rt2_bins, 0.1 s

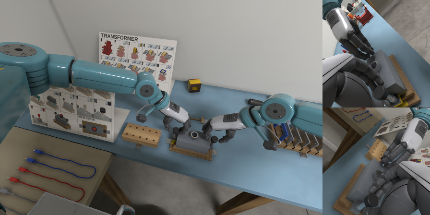R 438 -98 101, 1 -1 -100, 11 99 -1, 27, tips 15 26 124, 24 67 125, 7 68 125. L 439 50 100, 1 1 -100, -16 99 1, 28, tips 15 -25 124, 24 -68 125, 7 -68 125. Base. Head 15 48. Camera 120 20 577, 65 17 -74, 26 -97 0

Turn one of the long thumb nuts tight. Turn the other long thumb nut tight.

0 128 128 128 128 128 153 181 128 128 128 128 128 128 128 128 128 127 128 128 127 129 151 180 128 128 128 128 128 128 128 128 128 128 128 128 128 128
